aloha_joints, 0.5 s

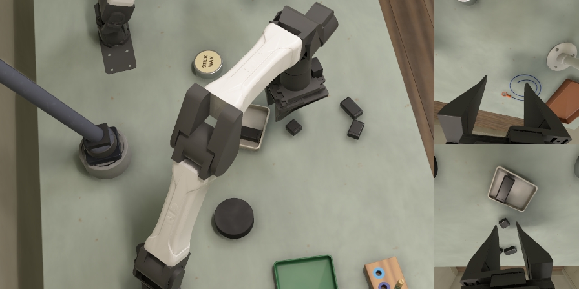R joints 41 37 64 78 90 32, 348 -23 86, 2 1 -100, -14 99 1, 37. L joints 0 26 72 83 89 3, 398 294 122, -2 -1 -100, -4 100 -1, 75. Camera 178 -701 1324, 3 45 -89, 97 -21 -7
[0.008, 0.458, 1.259, 1.447, 1.562, 0.044, 1.00, 0.710, 0.641, 1.112, 1.364, 1.578, 0.566, 0.49]

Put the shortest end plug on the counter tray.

[0.008, 0.458, 1.259, 1.447, 1.562, 0.044, 1.00, 0.678, 0.816, 0.971, 1.353, 1.581, 0.184, 0.49]
